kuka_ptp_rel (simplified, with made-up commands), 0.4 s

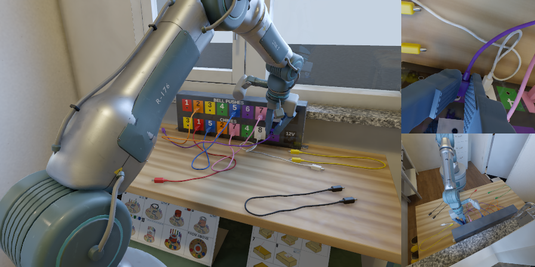R joints -3 44 78 19 44 -26, 748 90 80, 26 23 -94, -31 94 15, 10. Torso joints 67. Base. Camera -60 -317 460, 68 61 -40, 66 -75 -3

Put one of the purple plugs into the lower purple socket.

PTP_REL {A1 0.06, A2 2.29, A3 0.85, A4 1.34, A5 -2.97, A6 -2.04}
GRIP(0.0)
